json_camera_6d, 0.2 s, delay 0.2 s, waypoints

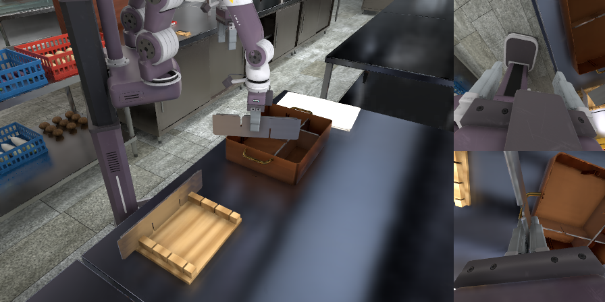R 85 -77 969, -1 82 57, 12 -56 82, 10. L -2 -413 1196, -1 82 58, 38 53 -76, 94. Base. Camera 685, 1 -82 -57
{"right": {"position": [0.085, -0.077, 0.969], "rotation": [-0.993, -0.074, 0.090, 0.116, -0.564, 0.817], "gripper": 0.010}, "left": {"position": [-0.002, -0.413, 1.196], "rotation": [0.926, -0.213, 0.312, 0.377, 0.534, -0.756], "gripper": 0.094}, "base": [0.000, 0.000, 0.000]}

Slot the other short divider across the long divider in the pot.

{"right": {"position": [0.145, -0.117, 1.026], "rotation": [-0.914, -0.232, 0.333, 0.406, -0.524, 0.749], "gripper": 0.000}, "left": {"position": [-0.002, -0.413, 1.196], "rotation": [0.926, -0.213, 0.312, 0.377, 0.533, -0.757], "gripper": 0.094}, "base": [0.000, 0.000, 0.000]}
